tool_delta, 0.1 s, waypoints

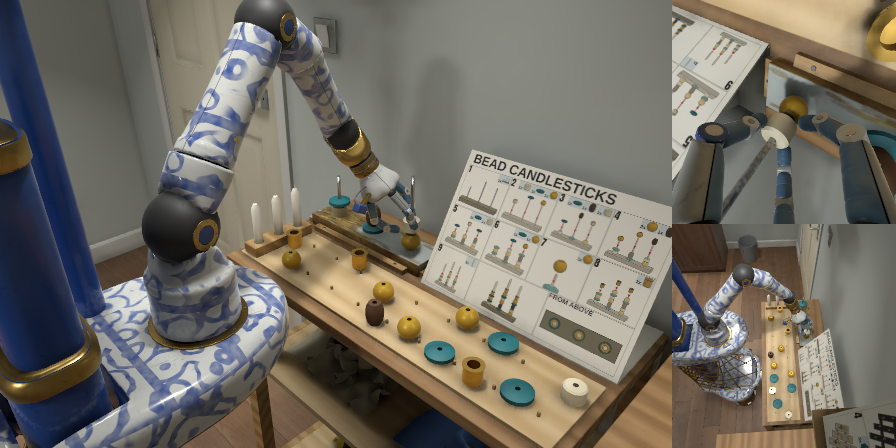R 133 586 1096, 55 84 -2, -38 27 88, 41, tips 0 -30 147, 23 14 146, -25 15 147. Base. Camera 688, -2 47 88, 100 4 0

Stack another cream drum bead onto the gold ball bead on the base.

R537519473500500500515t500493499i507504500m493504499 B500500500
